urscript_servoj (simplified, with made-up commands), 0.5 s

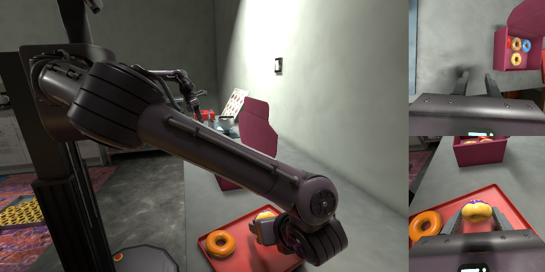R joints 81 58 -118 57 -42 65 -162, 516 -361 47, 4 78 -62, 100 -5 0, 65. L joints 104 84 -107 112 -60 12 -60, 472 308 169, 28 -40 -87, -7 -92 39, 35. Torso joints 732. Base. Camera 306 -732 431, 16 94 -31, 98 -19 -6
right: servoj([1.4132, 1.0087, -2.0591, 0.9944, -0.7322, 1.1337, -2.8325])
right: rq_move(104)
left: servoj([1.8148, 1.4703, -1.8750, 1.9607, -1.0420, 0.2174, -1.0474])
left: rq_move(174)
set_torso([0.732])
set_base([0.000, 0.000, 0.0000])

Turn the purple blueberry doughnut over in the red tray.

right: servoj([1.2087, 0.9437, -1.9817, 0.7828, -0.4252, 1.4662, -2.6587])
right: rq_move(106)
left: servoj([1.8135, 1.4718, -1.8760, 1.9616, -1.0397, 0.2166, -1.0486])
set_base([0.000, 0.000, -0.0001])
